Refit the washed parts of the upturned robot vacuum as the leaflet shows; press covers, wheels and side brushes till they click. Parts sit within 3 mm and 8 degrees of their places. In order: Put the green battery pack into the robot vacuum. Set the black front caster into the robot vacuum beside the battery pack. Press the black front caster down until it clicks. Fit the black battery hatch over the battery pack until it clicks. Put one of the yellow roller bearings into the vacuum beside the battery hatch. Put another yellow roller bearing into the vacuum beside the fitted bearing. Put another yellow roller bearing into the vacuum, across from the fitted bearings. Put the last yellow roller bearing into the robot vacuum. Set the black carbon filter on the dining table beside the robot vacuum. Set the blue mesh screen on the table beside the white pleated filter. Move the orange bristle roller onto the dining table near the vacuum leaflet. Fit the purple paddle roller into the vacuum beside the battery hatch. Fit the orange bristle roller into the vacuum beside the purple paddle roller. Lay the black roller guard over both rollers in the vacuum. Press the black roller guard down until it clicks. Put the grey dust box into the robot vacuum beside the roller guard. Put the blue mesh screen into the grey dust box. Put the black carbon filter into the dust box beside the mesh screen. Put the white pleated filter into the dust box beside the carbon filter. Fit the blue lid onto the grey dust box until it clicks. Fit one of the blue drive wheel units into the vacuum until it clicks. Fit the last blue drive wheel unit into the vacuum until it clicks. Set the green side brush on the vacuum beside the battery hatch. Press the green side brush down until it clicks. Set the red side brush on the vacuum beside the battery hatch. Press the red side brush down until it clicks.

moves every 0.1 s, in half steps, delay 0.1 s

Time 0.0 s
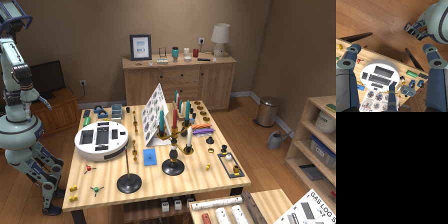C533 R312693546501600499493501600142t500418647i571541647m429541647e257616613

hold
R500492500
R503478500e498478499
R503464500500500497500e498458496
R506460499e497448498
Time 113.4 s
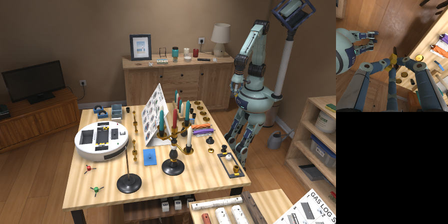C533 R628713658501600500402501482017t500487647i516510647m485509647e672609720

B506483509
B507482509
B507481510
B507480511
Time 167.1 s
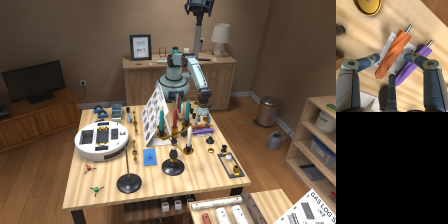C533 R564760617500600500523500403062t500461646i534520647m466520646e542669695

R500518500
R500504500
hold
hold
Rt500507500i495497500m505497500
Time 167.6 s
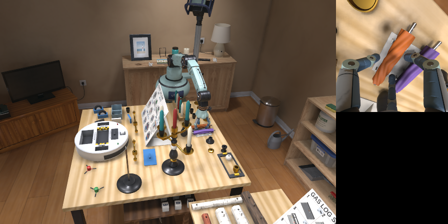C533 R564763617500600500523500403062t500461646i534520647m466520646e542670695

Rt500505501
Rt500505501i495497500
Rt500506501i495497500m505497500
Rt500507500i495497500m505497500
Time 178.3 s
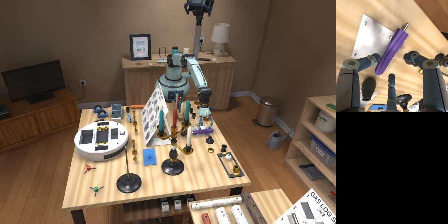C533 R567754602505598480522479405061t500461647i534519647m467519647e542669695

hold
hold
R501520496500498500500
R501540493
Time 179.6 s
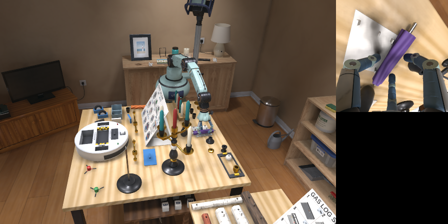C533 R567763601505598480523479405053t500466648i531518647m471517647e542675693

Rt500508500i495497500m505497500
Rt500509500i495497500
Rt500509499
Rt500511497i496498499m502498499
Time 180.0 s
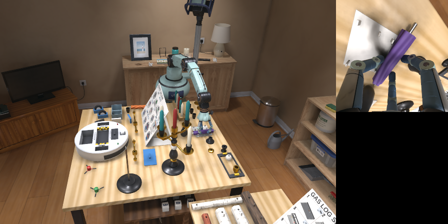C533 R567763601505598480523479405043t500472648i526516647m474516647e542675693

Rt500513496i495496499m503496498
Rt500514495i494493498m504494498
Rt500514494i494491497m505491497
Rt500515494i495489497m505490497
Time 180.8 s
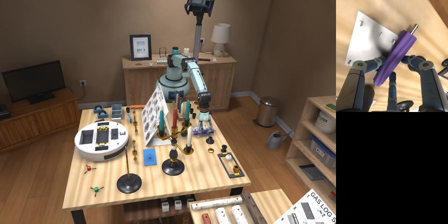C533 R567761601505598480523479405041t500475647i525517647m475517647e542674694

R500426500
R501402498500502500500
R501390498
R500390503502502501500
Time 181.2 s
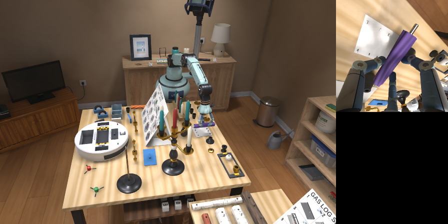C533 R567742601505598479522479405041t500475647i525517647m475517647e541666696

R497392513
R491402528500502500500
R481424559500502500500
R473450586500504500500
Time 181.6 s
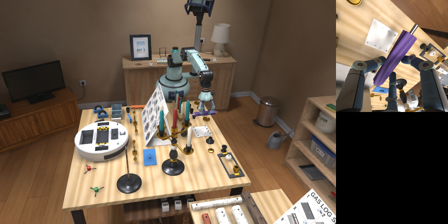C533 R565721608504598479521479404041t500475647i525517647m475517647e539650704

R468470602
R466486605502502501500
R464492607
R466494608503504500500
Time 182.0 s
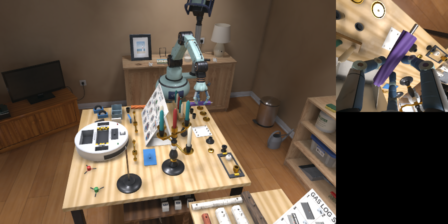C533 R558717630504598478519478404041t500475647i525517647m475517647e533628723

R463494606
R458494605
R452496600502502501500
R445496596502504501500
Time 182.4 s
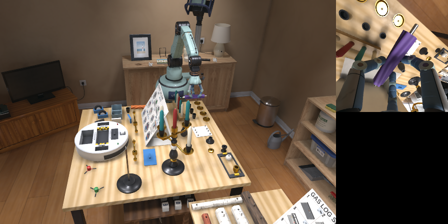C533 R549716653504598478517478404041t500475647i525517647m475517647e527615741

R437494590
R430494585504504501500
R423494579
R418494573502502501500
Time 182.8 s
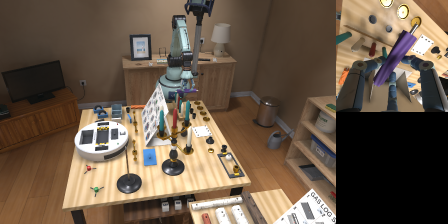C533 R534715672503598479515479403041t500475647i525517647m475517647e521609758

R416494571
R414494570502502501500
R414494570503504500500
R417496567
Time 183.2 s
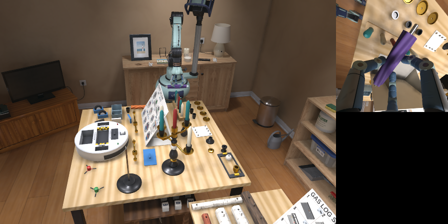C533 R515714688503598479513478403041t500475647i525517647m475517647e519606774

R427496557
R441496545
R458496531
R474498517
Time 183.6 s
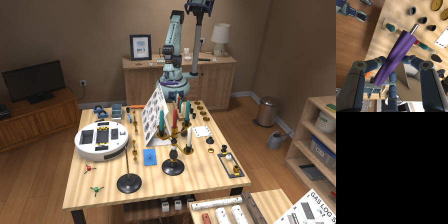C533 R502713698503598479512479403041t500475647i525517647m475517647e521606782

R487498507
hold
hold
hold
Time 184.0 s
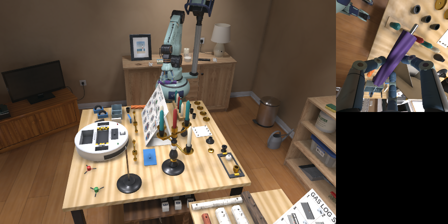C533 R501713699503598479512479403041t500475647i525517647m475517647e521606782

B499500498
R500500500 B499499492
B498497484
B497495475
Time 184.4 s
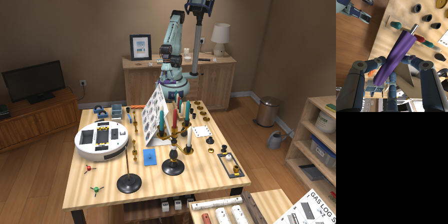C533 R498713700502598479510479403041t500475647i525517647m475517647e521606783

B496494466
B495493458
B494492451
B493491445
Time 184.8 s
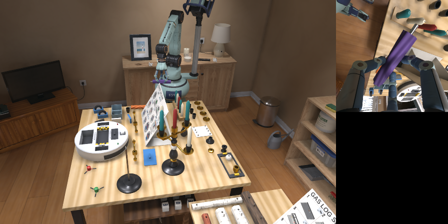C533 R487713704500598479500479402041t500475647i525517647m475517647e519606783

B492490438
B491490432
B491489427
B490488424
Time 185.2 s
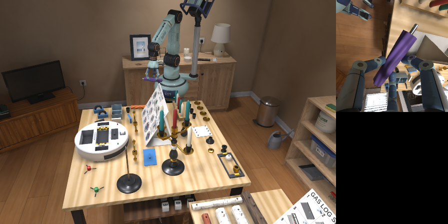C533 R466713716495598480478479405041t500475647i525517647m475517647e514606787

B490487422
B489487419
B489487418
B490488419
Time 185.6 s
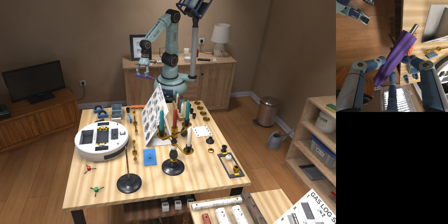C533 R446713734491598482456479413041t500475647i525517647m475517647e510606791

B490488420
B490487421
B490487423
B490488427
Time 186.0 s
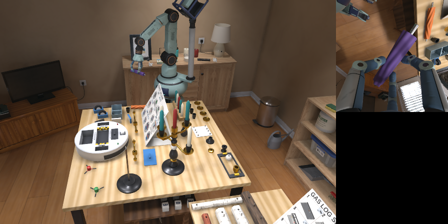C533 R431713756487598484437479426041t500475647i525517647m475517647e507606796

B491490432
B492491438
R501500498502502501500 B493491444
B494492450
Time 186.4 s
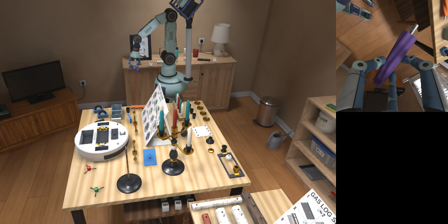C533 R424713776484598487423479440041t500475647i525517647m475517647e506606801

B495493457
B496494465
B497495474
B498497483
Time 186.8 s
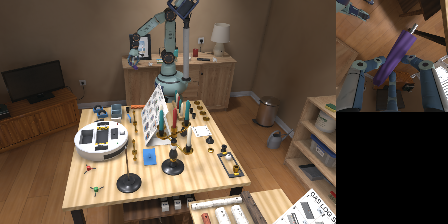C533 R421713788482598490417479449041t500475647i525517647m475517647e505606804

B499499491
hold
hold
hold
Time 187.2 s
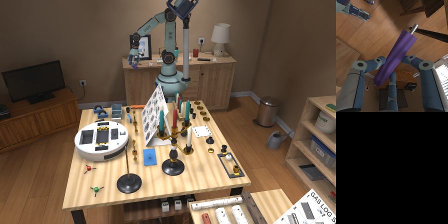C533 R421713789482598490416479450041t500475647i525517647m475517647e505606804

hold
hold
B503499500
B508496501
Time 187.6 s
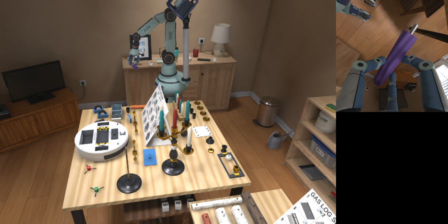C533 R421713789482598490416479450041t500475647i525517647m475517647e505606804

B513493501
B518490502
B523488503
B528486503
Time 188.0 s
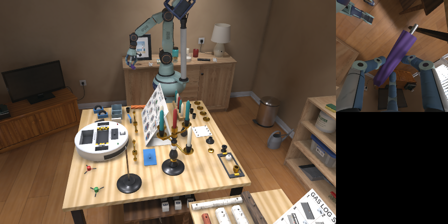C533 R412713788482598490416479449041t500475647i525517647m475517647e496606803

B533483503
B537481504
B541478505
B545476505
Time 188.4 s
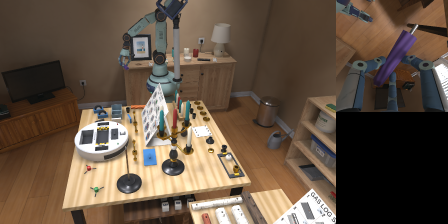C533 R395713784482598490417479448041t500475647i525517647m475517647e479606800

B549475505
B552474505
B555472506
B558470506
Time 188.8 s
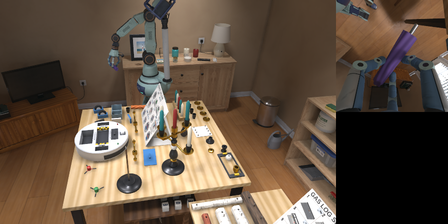C533 R370713779482598489418479447041t500475647i525517647m475517647e454606796

B560469507
B562468507
B563467507
B565467507
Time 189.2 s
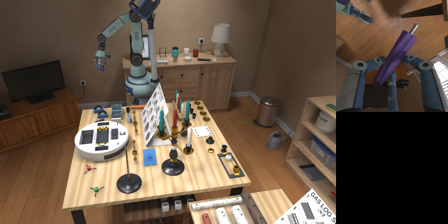C533 R341713772482598489419479445041t500475647i525517647m475517647e424606791

B566467507
B566466507
B565466507
B565467507
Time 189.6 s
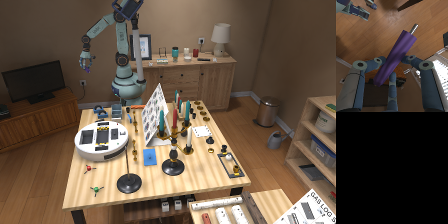C533 R313713765483598489420479444041t500475647i525517647m475517647e400606787

B564467507
B562468507
B560469506
B558470506
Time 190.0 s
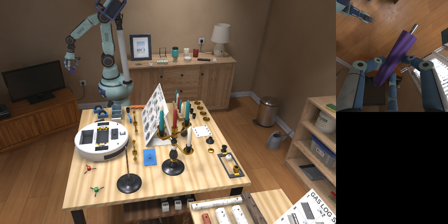C533 R280713756483598488421479442041t500475647i525517647m475517647e362606779

B556471506
B554472506
B550474506
B546476505
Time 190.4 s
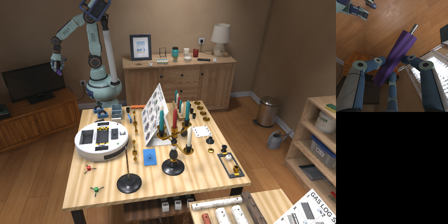C533 R254713748483598488422480440041t500475647i525517647m475517647e337606773

B543478504
B539480504
B534483504
B529485503
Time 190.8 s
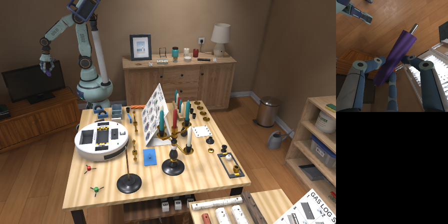C533 R236713742484598488423480439041t500475647i525517647m475517647e318606768

B525487503
B520489502
B515492502
B510495501
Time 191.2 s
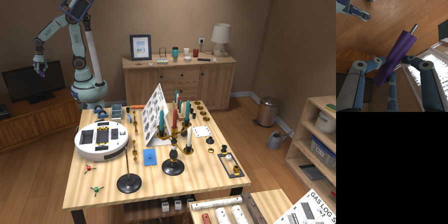C533 R226713739484598488423480439041t500475647i525517647m475517647e308606765

hold
hold
hold
hold
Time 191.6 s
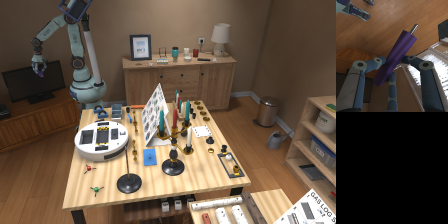C533 R225713739483598488424479439041t500475647i525517647m475517647e307606765

hold
hold
B501500501
B502498505
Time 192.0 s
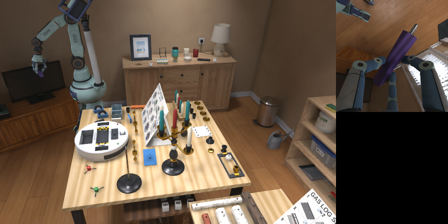C533 R225713739483598488424479439041t500475647i525517647m475517647e307606765

B505497510
B508495514
B511494518
B513492523
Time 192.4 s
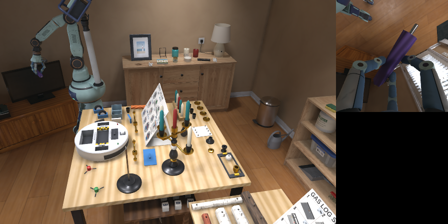C533 R223713735484598487426479436041t500475647i525517647m475517647e303606764

B516491527
B518489532
B520488536
B523487540
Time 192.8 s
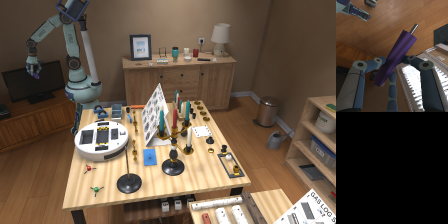C533 R217713726485598486432479429041t500475647i525517647m475517647e295606762

B526486543
B528485547
B530484551
B531483555
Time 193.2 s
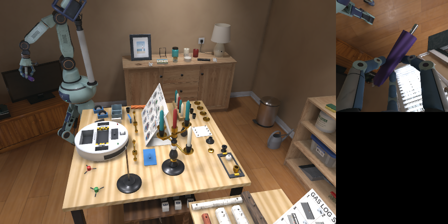C533 R211713710487598484443479420041t500475647i525517647m475517647e282606758

B533482558
B536481562
B538480565
B540479568
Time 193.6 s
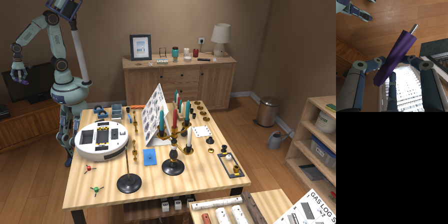C533 R206713689491598482459479411041t500475647i525517647m475517647e267606749

B541478570
B543477573
B544477576
B545476577
